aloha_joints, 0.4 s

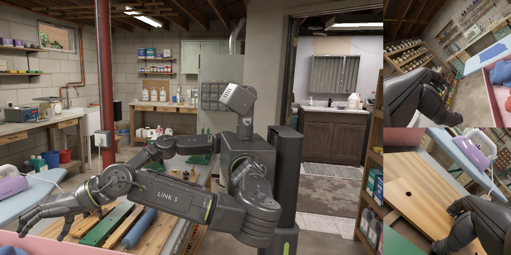R joints 90 4 -121 52 -111 53 -99, 688 -46 30, -1 0 -100, 96 -26 -1, 55, tips 13 3 105, 18 71 105, 3 71 105, -11 71 102, -23 68 92. L joints 131 82 -116 91 73 -45 28, 581 511 327, 43 3 -90, -88 -19 -43, 56, tips 13 -5 104, 18 -74 105, 3 -74 105, -10 -75 102, -23 -74 92. Torso joints 674. Base. Camera 278 1026 667, -1 -98 -20, -100 1 2
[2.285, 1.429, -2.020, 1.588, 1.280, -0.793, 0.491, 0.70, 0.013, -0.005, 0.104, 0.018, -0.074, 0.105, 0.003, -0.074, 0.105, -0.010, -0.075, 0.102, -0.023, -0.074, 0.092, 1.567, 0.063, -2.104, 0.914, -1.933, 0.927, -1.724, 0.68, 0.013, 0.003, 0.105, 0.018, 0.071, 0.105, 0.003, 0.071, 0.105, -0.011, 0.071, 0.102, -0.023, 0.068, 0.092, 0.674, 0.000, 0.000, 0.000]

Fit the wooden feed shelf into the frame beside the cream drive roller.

[2.285, 1.430, -2.019, 1.589, 1.279, -0.794, 0.492, 0.69, 0.013, -0.005, 0.105, 0.018, -0.074, 0.105, 0.004, -0.074, 0.105, -0.010, -0.075, 0.102, -0.023, -0.074, 0.092, 1.650, 0.096, -2.074, 0.987, -1.896, 0.986, -1.746, 0.50, 0.013, 0.022, 0.104, 0.018, 0.061, 0.105, 0.003, 0.065, 0.104, -0.010, 0.069, 0.102, -0.023, 0.068, 0.092, 0.674, 0.000, 0.000, 0.000]
